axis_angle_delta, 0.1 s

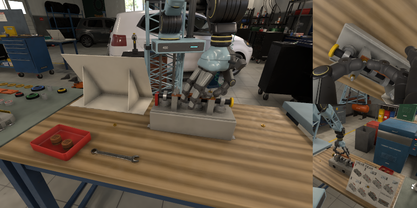R 768 -22 160, -1 3 -100, 10 -99 -3, 6, tips 0 -16 158, 30 98 175, 0 13 160, -30 99 175. Base. Camera 1221 -312 394, -87 16 -47, 18 98 0

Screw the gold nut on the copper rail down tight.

position: 0.0 0.0 0.0; rotation: -0.16 0.01 0.99 0.5; gripper: 0.0; thumb: 0.0 0.1 -0.1; index: 0.0 0.1 0.0; middle: 0.0 -0.2 -0.1; ring: 0.0 0.0 0.0
base: 0.0 0.0 0.0
